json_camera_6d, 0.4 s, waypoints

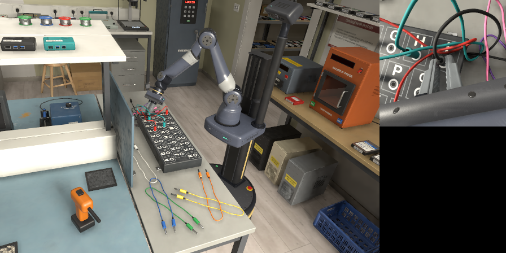R -245 -81 1714, -44 90 0, -80 -39 46, 12. Base. Camera 924, 12 -85 -52
{"arm": {"position": [-0.245, -0.081, 1.714], "rotation": [-0.415, -0.201, -0.888, -0.798, -0.388, 0.461], "gripper": 0.012}, "base": [0.000, 0.000, 0.000]}

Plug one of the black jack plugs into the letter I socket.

{"arm": {"position": [-0.245, -0.082, 1.714], "rotation": [-0.415, -0.194, -0.889, -0.798, -0.392, 0.458], "gripper": 0.026}, "base": [0.000, 0.000, 0.000]}
